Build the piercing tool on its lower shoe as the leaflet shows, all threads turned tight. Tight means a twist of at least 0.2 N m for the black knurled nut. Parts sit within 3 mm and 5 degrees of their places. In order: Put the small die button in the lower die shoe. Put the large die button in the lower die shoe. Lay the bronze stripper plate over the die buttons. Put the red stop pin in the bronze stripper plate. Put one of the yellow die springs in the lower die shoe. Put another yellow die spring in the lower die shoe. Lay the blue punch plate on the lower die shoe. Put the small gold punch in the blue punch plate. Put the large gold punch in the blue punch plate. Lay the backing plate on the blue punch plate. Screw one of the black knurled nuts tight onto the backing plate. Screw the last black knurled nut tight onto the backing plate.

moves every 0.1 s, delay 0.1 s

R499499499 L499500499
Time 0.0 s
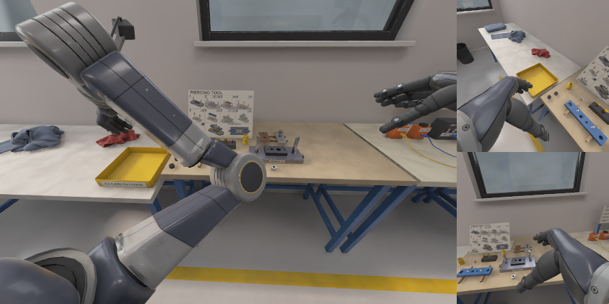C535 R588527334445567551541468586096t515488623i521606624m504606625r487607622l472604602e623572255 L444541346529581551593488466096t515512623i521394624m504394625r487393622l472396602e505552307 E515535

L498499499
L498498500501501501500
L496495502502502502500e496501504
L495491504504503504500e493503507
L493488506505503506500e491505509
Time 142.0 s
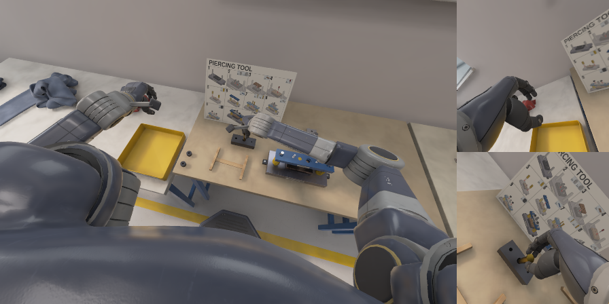C562 R523642355500600505490495599014t514530624i524558626m506559625r490540560l479540554e596587288 L429602358497594534508534406043t515482624i524425626m506425626r490460566l479461559e380570256 E514562

R534458476515499501500t502512497i498493498l500500498e540496465
R542464472516499500500r500501498l500501498e543499453
R546468470514500500500r499501498e541496446
R548472469510500500500i499492497e539489442
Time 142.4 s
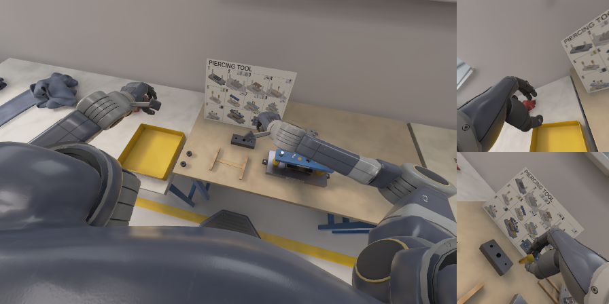C562 R540626346499596527489473596014t515530624i524558626m506559625r490541557l479541552e613586269 L429602358497594534508534406043t515482624i524425626m506425626r490460566l479461559e380570256 E514562

R549474470e536477443
R549475470499499500500e531464446
R549476471493499500500e527446452
R550477471489499500500e521431454
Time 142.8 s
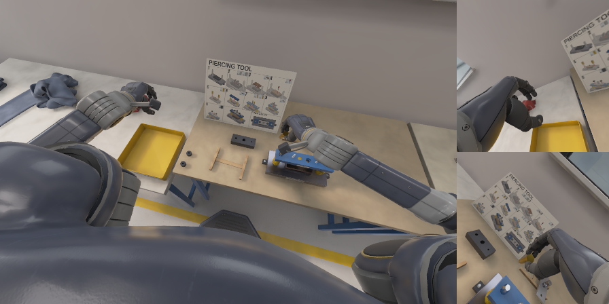C562 R561615333499596527489473596013t515530624i525557626m507559625r490542556l478541551e627570245 L429602358497594534508534406043t515482624i524425626m506425626r490460566l479461559e380570257 E514562

R551480472485499499500
R549486473483499499500
R539498479486500500500
R527510485490500501500
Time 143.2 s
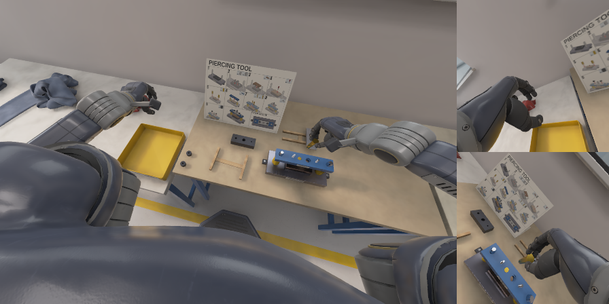C562 R581610322500600506488494599013t515530624i525557626m507559625r490542556l478541551e629543230 L429602358497594534508534406043t515482624i524425626m506425626r490460566l479461559e380570257 E514562

R515518492494500500500
R506518497497500500500
R501514499
R500508499e501503502
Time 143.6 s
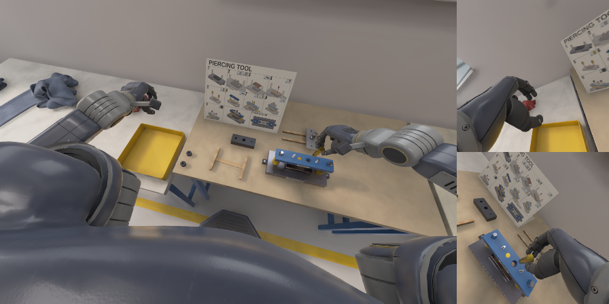C562 R585618319499600500487500599013t515530624i525557626m507559625r490542556l478541551e629545229 L429602358497594534508534406043t515482624i524425626m506425626r490460566l479461559e380570257 E514562

hold
hold
hold
hold
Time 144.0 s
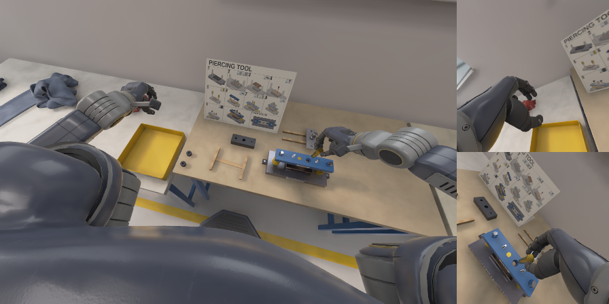C562 R585618319499600500487500599013t515530624i525557626m507559625r490542556l478541551e629545229 L429602358497594534508534406043t515482624i524425626m506425626r490460566l479461559e380570257 E514562

hold
hold
R499500499
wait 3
R499507500500500499500
R499514500499500498500
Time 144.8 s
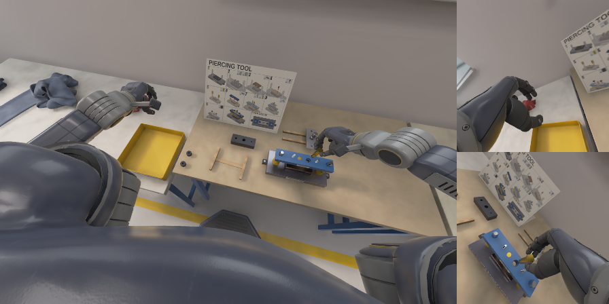C562 R585619319500600500487500599013t515530624i525557626m507559625r490542556l478541551e629546230 L429602358497594534508534406043t515482624i524425626m506425626r490460566l479461559e380570257 E514562

R499517500
R499517501500500499500
R500517500t503513497i498494498r500501499
R500517499
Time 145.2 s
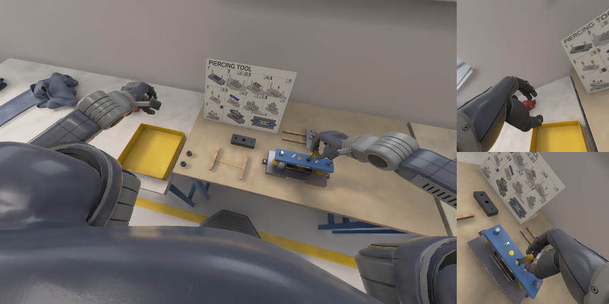C562 R584627320502600499487501599013t515530624i525557626m507559625r490542556l478541551e630553232 L429602358497594534508534406043t515482624i524425626m506425626r490460566l479461559e380570257 E514562

R500516499e500510503
R500516499
R500516499
R499515499
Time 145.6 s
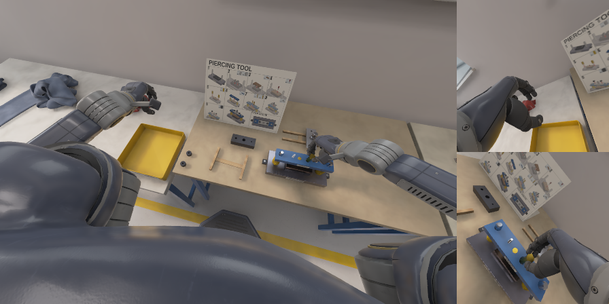C562 R584634320502600499487501599014t516530625i524558626m507559625r490543556l478541551e630558233 L429602358497594534508534406043t515482624i524425626m506425626r490460566l479461559e380570257 E514562

R500511499
R500508499
R500504499
R499501499
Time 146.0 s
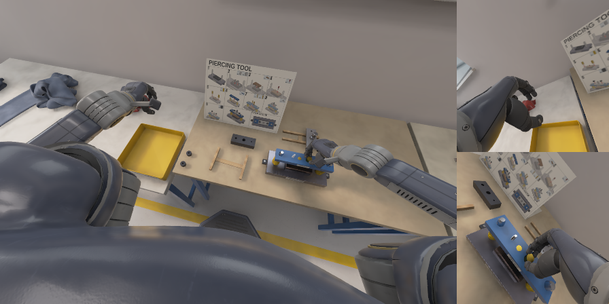C562 R584639320502600499487501599014t516530625i524558626m507559625r490543556l478541551e629562233 L429602358497594534508534406043t515482624i524425626m506425626r490460566l479461559e380570257 E514562

hold
Rt501512496l500501500
Rt501509497i499494498m499496498
R500500499t500503499i500498499m500499499l500499500
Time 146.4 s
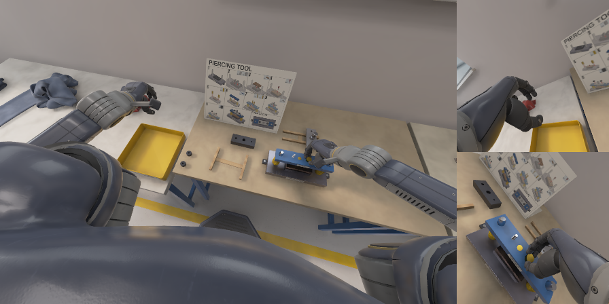C562 R584639320502600499488501599014t516530624i524558626m507559625r490543556l478542551e629562233 L429602358497594534508534406043t515482624i524425626m506425626r490460566l479461559e380570257 E514562

R500501499t500499500i500501500m500501500l500499500
Rt500498500i500503500m501503500
Rt501497500i500504500m500504500
Rt501497500i500506500m500504500
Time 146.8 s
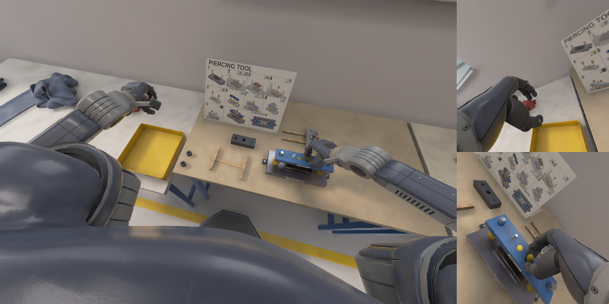C562 R584639320502600499487501599017t515528624i524559626m507561625r490543556l478541551e629562233 L429602358497594534508534406043t515482624i524425626m506425626r490460566l479461559e380570257 E514562

Rt500496500i500512500m500507500r500499504l501499504
Rt499498500i500512500l501499503
Ri500511500r500498507l500500504
Rt500501500r500499504l501499504
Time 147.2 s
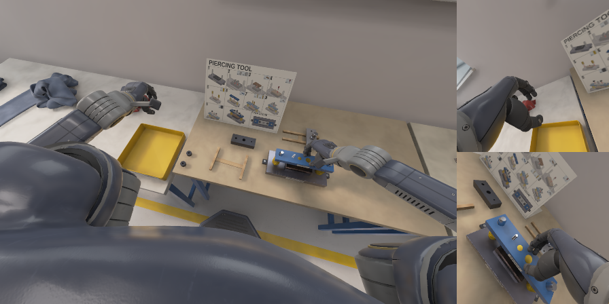C562 R584639320502600499487501599029t515524624i524569625m507568625r490542559l478540554e629562233 L429602358497594534508534406043t515482624i524425626m506425626r490460566l479461559e380570257 E514562

Rt500501500r500500504l500500503
R500498500500501499500t500495500i499506500m500505500r500500502
R501486501502505499500t500485500i499515499m500513500r500500502l500500502
R502474503504510499500t500478500i499519500m500521500r500500502l501499502
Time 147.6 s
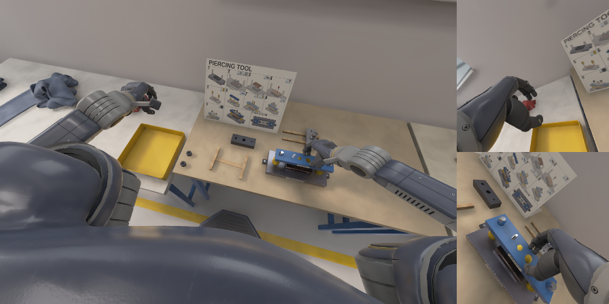C562 R585638320502600499489501599037t515522624i523576625m507571625r490541564l478540557e629562232 L429602358497594534508534406043t515482624i524425626m506425626r490460566l479461559e380570257 E514562

R506474509506516498500t500480500i500515500m500520500r500500502
R509481515509520498500e496523502
R512489518510523499500
R513494519509524500500
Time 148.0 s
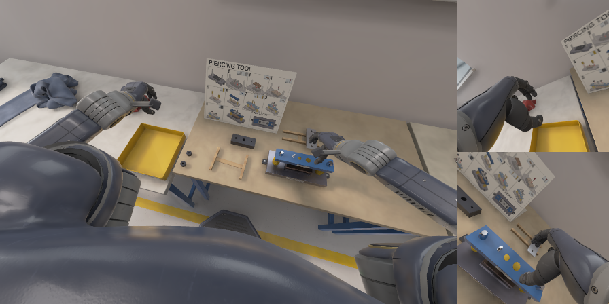C562 R588629326505599509514490598078t515500625i523594625m507593625r490541566l479539559e628572232 L429602358497594534508534406043t515482624i524425626m506425626r490460566l479461559e380570257 E514562

R512498519508523501500
R511500518507523501500
R511501517507524502500e488526522
R510502516506524503500e488522525
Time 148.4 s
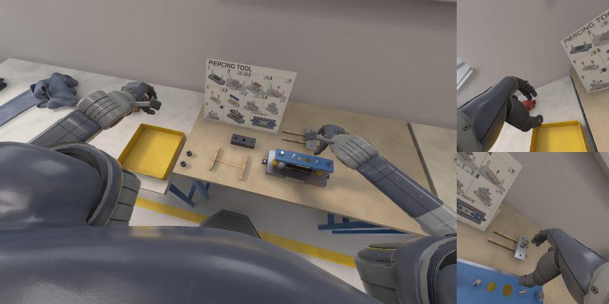C562 R593628334508598518548480585080t515499625i523594625m507594625r490541566l479539559e622585239 L429602358497594534508534406043t515482624i524425626m506425626r490460566l479461559e380570257 E514562

R510503516505524504500e487519527
R511503517504524504500
R511503518502523504500
R511504517501523505500
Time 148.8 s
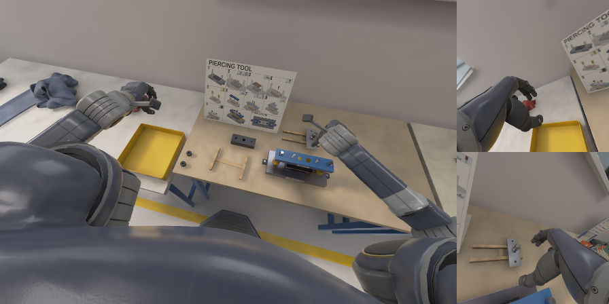C562 R598629342509597521577479561080t515499625i523594625m507594625r490541566l479539559e616592251 L429602358497594534508534406043t515482624i524425626m506425626r490460566l479461559e380570257 E514562

R511505517500524506500e485505533
R511506517499524506500e485501535
R511506518498524506500e484498536
R511508518497524506500e482495537
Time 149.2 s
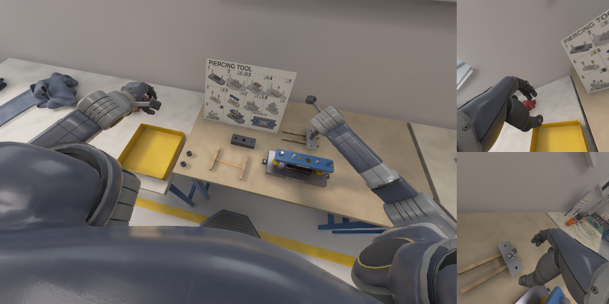C562 R603632350507598517595488530080t515499625i523594625m507594625r490541566l479539559e610594266 L429602358497594534508534406043t515482624i524425626m506425626r490460566l479461559e380570256 E514562

R512510518495523505500
R512513518494522505500
R510518516493522505500
R509522513492521504500
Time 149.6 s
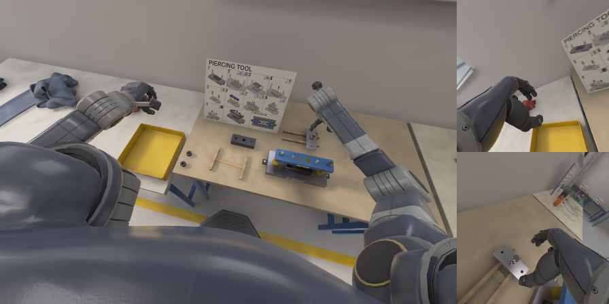C562 R607638358503600507600497496080t515499625i523594625m507594625r490541566l479539559e600590282 L429602358497594534508534406043t515482624i524425626m506425626r490460566l479461559e380570256 E514562

R506523507494515503500
R503521502498508501500
R502515498500503500500
R501508498500501500500
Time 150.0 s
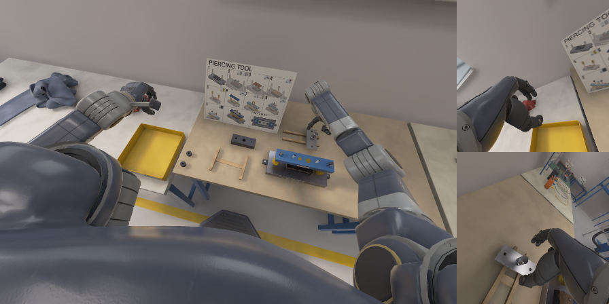C562 R609647361500600499597500477080t515499625i523594625m507594625r490541566l479539559e592589289 L429602358497594534508534406043t515482624i524425626m506425626r490460566l479461559e380570256 E514562

R501503498
R501501499
hold
hold
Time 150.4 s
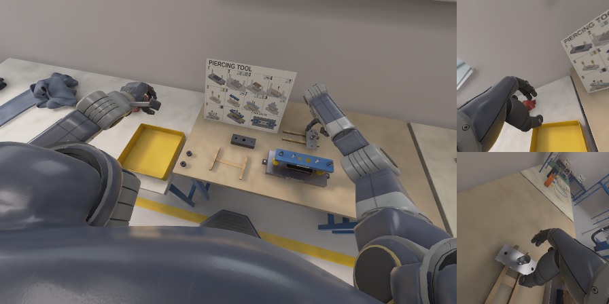C562 R609649361500600499597500476080t515499625i523594625m507594625r490541566l479539559e591589290 L429602358497594534508534406043t515482624i524425626m506425626r490460566l479461559e380570256 E514562

R501511498t500503500i501494501m500496500
R501522498t500504500m500495500
R500527499501500500500t500504500i500494500m500495500
R500526500t500504500i500497500m500495500
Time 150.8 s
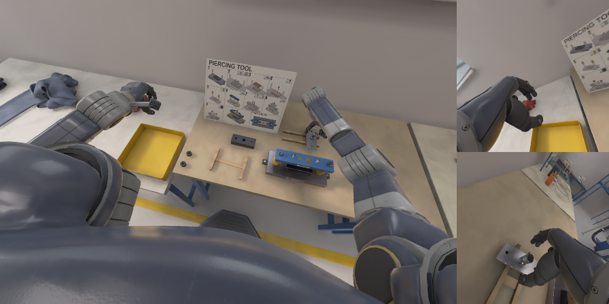C562 R609655361500600499597500476072t515502625i524589626m507590625r490541566l479539559e588591290 L429602358497594534508534406043t515482624i524425626m506425626r490460566l479461559e380570256 E514562

R500522498t500504500i500496500m500495500
R501515498t500504500i500495500m500495500
R501507499t500504500m500495500
Rt500504500i500496500m500495500
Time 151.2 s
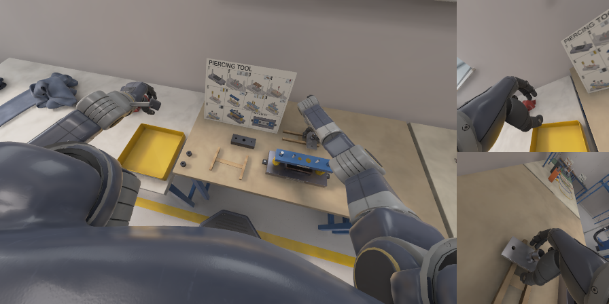C562 R610664361500600500597500476062t515507625i524583626m507584625r490541566l479539559e585592291 L429602358497594534508534406043t515482624i524425626m506425626r490460566l479461559e380570256 E514562

R500499498t500504500i500495500m500495500
Rt500504500i500495500m500495500
Rt500504500i500495500m500495500
Rt500504500i500495500m500495500
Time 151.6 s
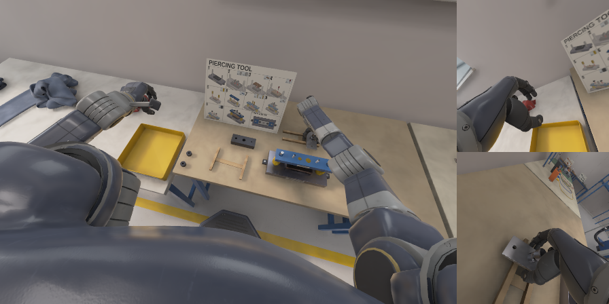C562 R609664361500600500597500476052t515512625i524578626m507578625r490541566l479539559e585592291 L429602358497594534508534406043t515482624i524425626m506425626r490460566l479461559e380570256 E514562

Rt500504500i500498500m499500500
Rt500504500i500500499m500501500
Rt500510499i499494499m500494498r500500499
Rt501520497i499488498m500488497r500500497l500500498
Rt502528493i499483497m499484495l501500497
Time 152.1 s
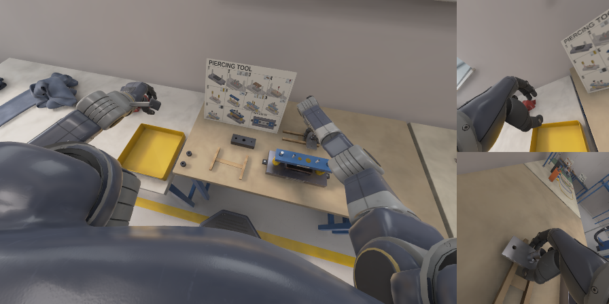C562 R610664361500600500597500476046t515516625i524576625m507576625r490541565l479539559e585592291 L429602358497594534508534406043t515482624i524425626m506425626r490460566l479461559e380570256 E514562

Rr500500497
R500496499500499500500t502529493i498484497m499484495r500500497l501501497
R498482497500494500500r500500497e516498492
R496466493500489500500r500500497l500500498
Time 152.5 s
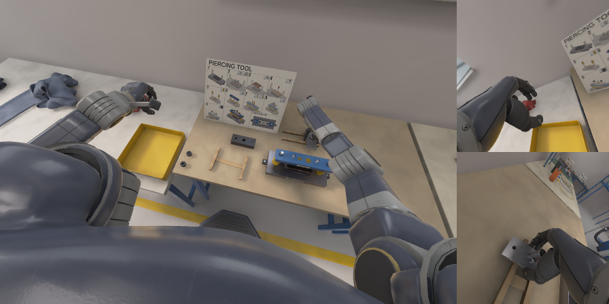C562 R609662360500600500598500480044t515516625i523575625m506575625r490540561l479540555e588592289 L429602358497594534508534406043t515482624i524425626m506425626r490460566l479461559e380570256 E514562

R492460486500483500500m500485496r500500497l500500498
R489460481500479500500
R487465479500476500500r500501497l500501498
R486470479500475500500e525502469
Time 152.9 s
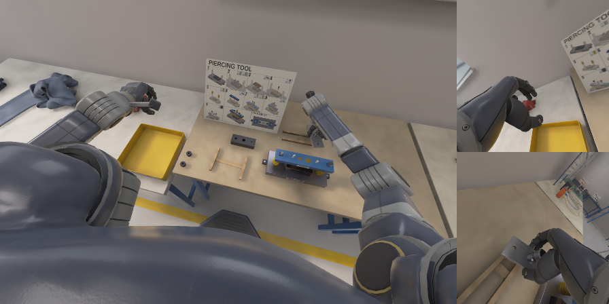C562 R604646354500600500600500510044t515516625i523575625m506575626r490541558l479540553e601595276 L429602358497594534508534406043t515482624i524425626m506425626r490460566l479461559e380570256 E514562

R485475479500475500500e522501470
R485477479500476501500r500501499l500501499e519500471
R485479479500476501500e517499472
R485479479500475500500e516497472
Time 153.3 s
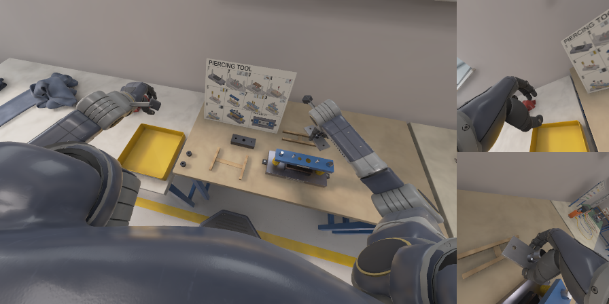C562 R598637345500600500589500545044t515516625i523575625m506575626r490542557l478541551e610595262 L429602358497594534508534406043t515482624i524425626m506425626r490460566l479461559e380570256 E514562

R485479479500475500500r499501499e515495473
R485479478500476500500e514494473
R484480477500476501500e514493472
R484480476500475501500e512492472
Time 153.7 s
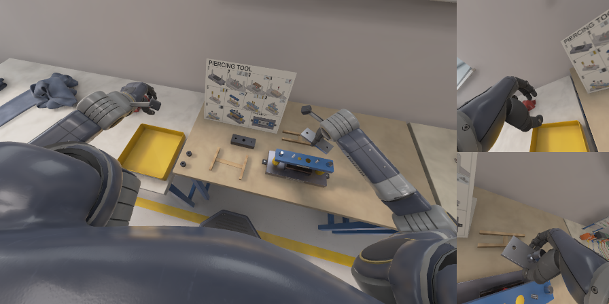C562 R591629336500600501567499575044t515515625i523575625m506575626r490543556l478541551e616593250 L429602358497594534508534406043t515482624i524425626m506425626r490460566l479461559e380570256 E514562

R482481474500475500500e511492471
R480483472500476500500e509492471
R481492472500479501500e505495471
R483503476500483501500e502499472
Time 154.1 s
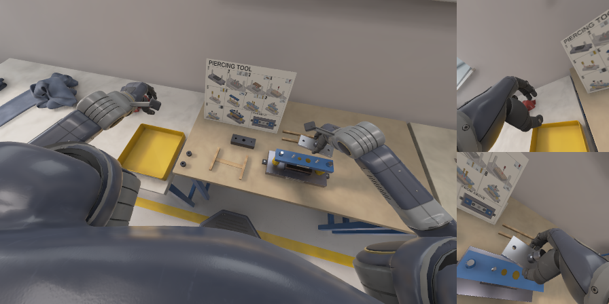C562 R584624324500600501536499593044t515515625i523575625m506575626r490543556l478541551e620591237 L429602358497594534508534406043t515482624i524425626m506425626r490460566l479461559e380570256 E514562

R489513484500488500500e498503479
R495519493500493500500e496505486
R499516498e497505492
R500509499500499501500
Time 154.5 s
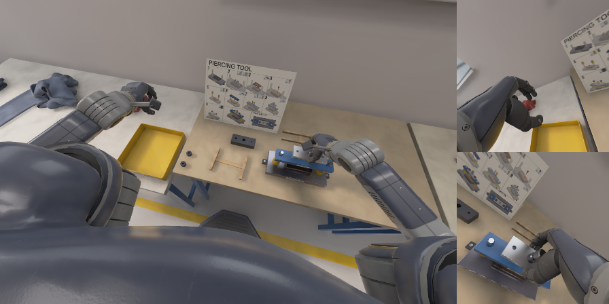C562 R581631321500600501524499597044t515515625i523575625m506575626r490543556l478541551e618593230 L429602358497594534508534406043t515482624i524425626m506425626r490460566l479461559e380570257 E514562

R500502499
R500499499500500500500
hold
hold
